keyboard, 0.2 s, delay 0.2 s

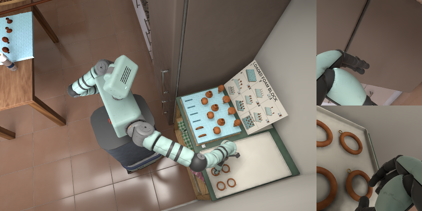R 332 1356 180, 0 100 0, -49 0 -87, 10, tips 14 23 90, 14 56 91, 6 36 62. L -352 1523 873, 3 94 33, -92 16 -36, 81, tips 13 10 103, 18 -89 104, 3 -90 105. Base. Camera 2216, -3 91 42, 100 3 0

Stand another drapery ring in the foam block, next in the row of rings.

-
